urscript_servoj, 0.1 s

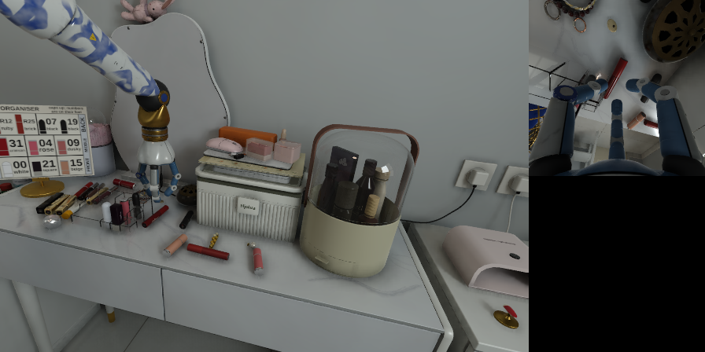R joints 8 51 23 80 -23 55 81, 606 62 71, -2 -1 -100, 51 -86 0, 31, tips 0 -24 147, 20 12 146, -20 12 147. Torso joints 502. Base. Camera 370 -594 419, 63 67 -39, 75 -65 9
servoj([0.1353, 0.8935, 0.4074, 1.3927, -0.3973, 0.9532, 1.4119])
rq_move(199)
set_thumb([0.000, -0.024, 0.147])
set_index([0.020, 0.012, 0.146])
set_middle([-0.020, 0.012, 0.147])
set_torso([0.502])
set_base([0.000, 0.000, 0.0000])

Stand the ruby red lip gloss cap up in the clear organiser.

servoj([0.1478, 0.9132, 0.4206, 1.3798, -0.4101, 0.9430, 1.3413])
set_thumb([0.000, -0.023, 0.147])
set_base([0.000, 0.000, -0.0002])
